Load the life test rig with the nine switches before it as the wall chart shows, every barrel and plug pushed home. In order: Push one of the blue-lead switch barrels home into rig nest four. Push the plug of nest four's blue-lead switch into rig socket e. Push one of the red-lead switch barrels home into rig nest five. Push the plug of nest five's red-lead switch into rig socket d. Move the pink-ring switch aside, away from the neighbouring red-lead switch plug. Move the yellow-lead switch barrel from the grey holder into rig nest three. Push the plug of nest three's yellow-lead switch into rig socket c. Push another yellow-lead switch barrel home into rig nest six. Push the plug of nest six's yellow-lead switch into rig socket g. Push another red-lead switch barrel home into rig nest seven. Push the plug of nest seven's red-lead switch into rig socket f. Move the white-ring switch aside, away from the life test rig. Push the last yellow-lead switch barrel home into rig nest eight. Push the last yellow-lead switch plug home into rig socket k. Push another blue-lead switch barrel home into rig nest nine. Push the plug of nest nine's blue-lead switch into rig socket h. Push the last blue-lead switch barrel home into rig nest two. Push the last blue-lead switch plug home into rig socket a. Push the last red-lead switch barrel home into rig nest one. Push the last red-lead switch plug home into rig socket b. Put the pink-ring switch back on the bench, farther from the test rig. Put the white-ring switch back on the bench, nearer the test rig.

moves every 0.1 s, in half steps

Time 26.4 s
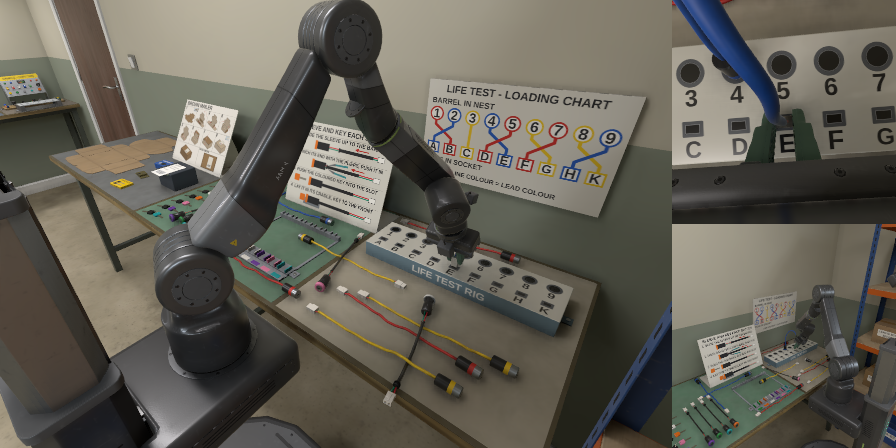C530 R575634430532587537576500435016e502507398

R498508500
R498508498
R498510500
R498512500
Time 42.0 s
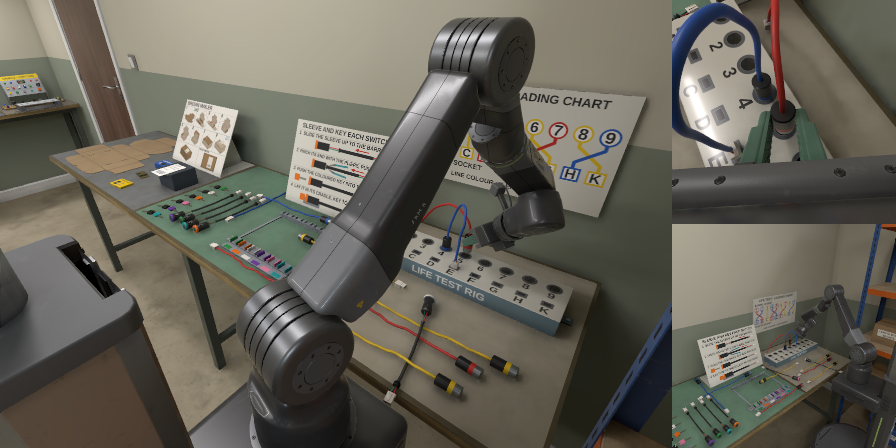C530 R586628440474570566591495541022e547513374

hold
hold
hold
R498498500
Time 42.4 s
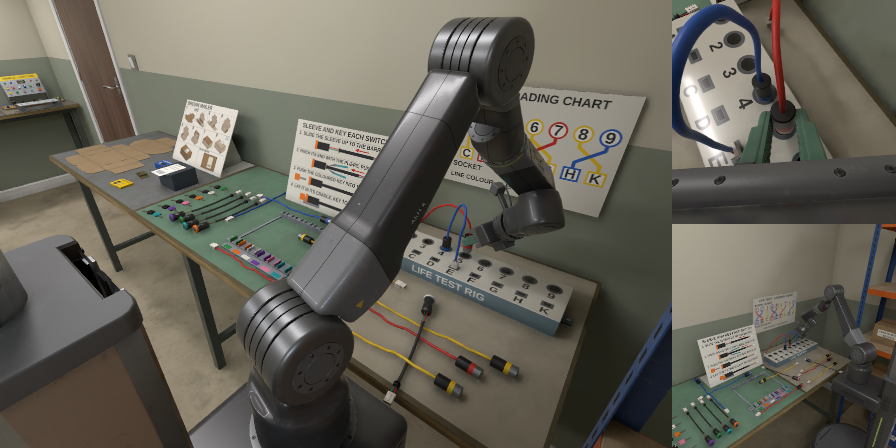C530 R586627440474570566591495541022e547513374

hold
hold
hold
R498498500
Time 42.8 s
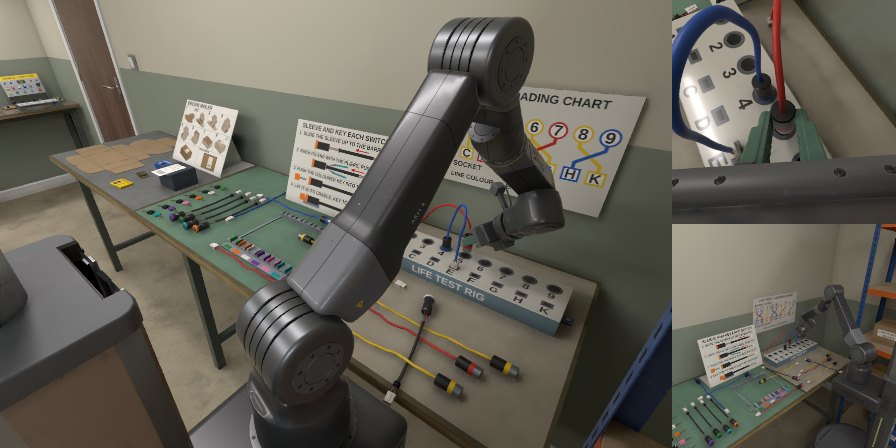C530 R586627440474570566591495541022e547513374

hold
hold
hold
hold
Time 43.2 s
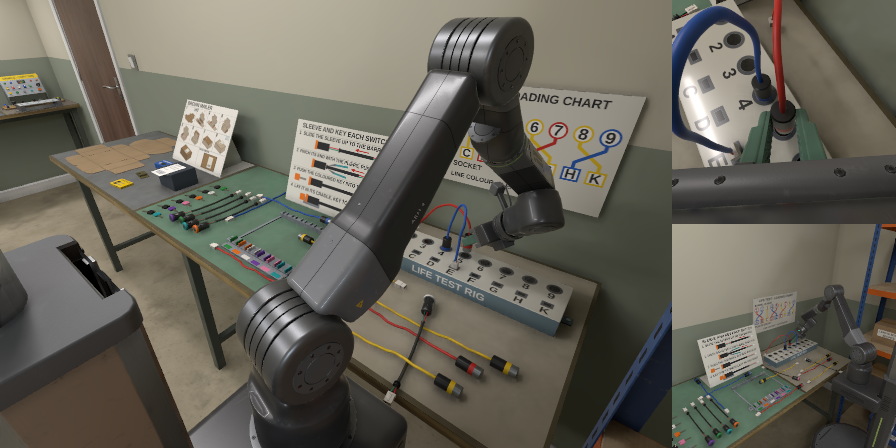C530 R586627441474570566591495541022e547513374

hold
hold
hold
hold
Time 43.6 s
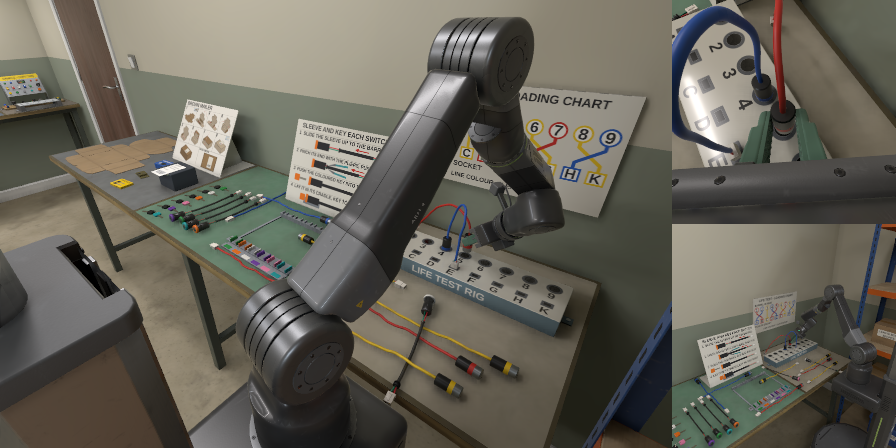C530 R586627441474570566591495541022e547513374

hold
hold
hold
hold
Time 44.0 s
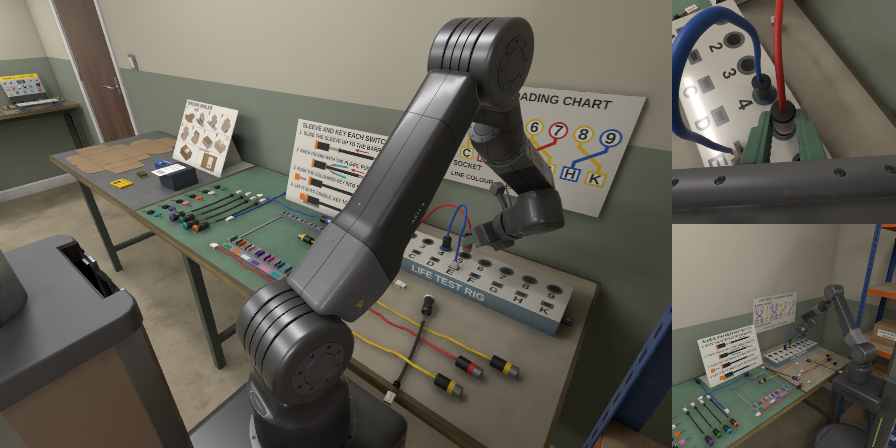C530 R586627441474570566591495541022e547513374

R498502500502500502500
R496506500
R496510500502498502500
R496510498502498502500
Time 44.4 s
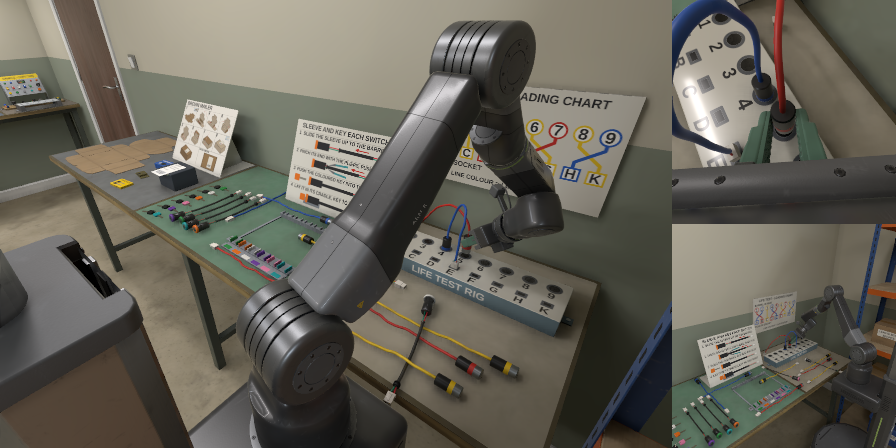C530 R585629441473569567591496541022e548514374

R498510498
R498508498
R498508500
R498508500
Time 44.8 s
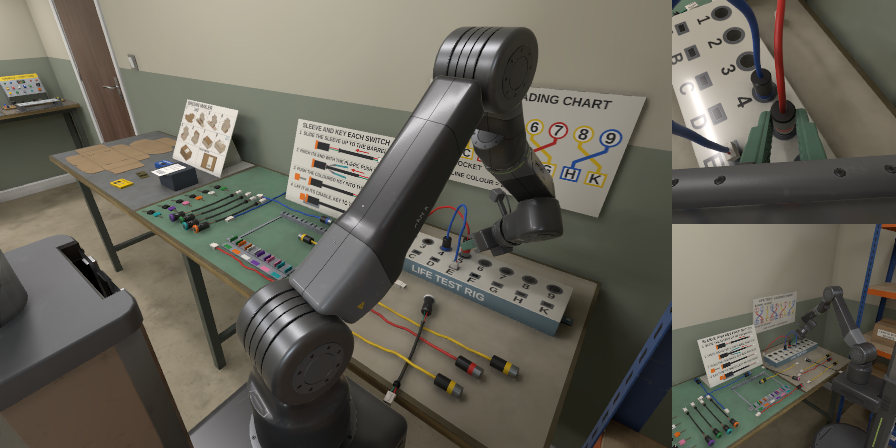C530 R585631441473569567591496541022e550516375

R498508500
R498508498
R498510498
R498512500
